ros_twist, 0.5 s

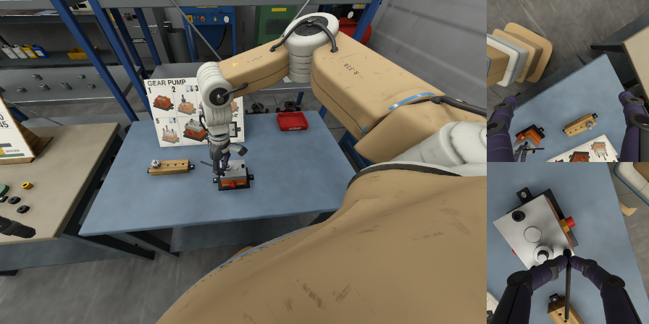R 396 -177 117, -3 6 -100, -51 85 7, 0, tips 0 -8 145, 0 8 146. L 398 235 331, 1 0 -100, 87 50 1, 126, tips 0 75 146, 0 -74 147. Base. Head -35 52. Camera 78 -43 600, 50 -35 -79, -58 -82 0

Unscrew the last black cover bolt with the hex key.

right_twist: {linear: {x: 0.000, y: 0.000, z: 0.003}, angular: {x: 0.00, y: 0.00, z: 0.00}}
right_gripper: {position: 0.008}
right_thumb: {thumb_x: 0.000, thumb_y: -0.060, thumb_z: 0.032}
right_index: {index_x: 0.000, index_y: 0.084, index_z: 0.052}
left_twist: {linear: {x: 0.000, y: 0.000, z: 0.000}, angular: {x: 0.00, y: 0.00, z: 0.00}}
left_gripper: {position: 0.126}
left_thumb: {thumb_x: 0.000, thumb_y: 0.000, thumb_z: 0.000}
left_index: {index_x: 0.000, index_y: 0.000, index_z: 0.000}
cmd_vel: {linear: {x: 0.000, y: 0.000}, angular: {z: 0.000}}
head: {pan: 0.00, tilt: 0.00}
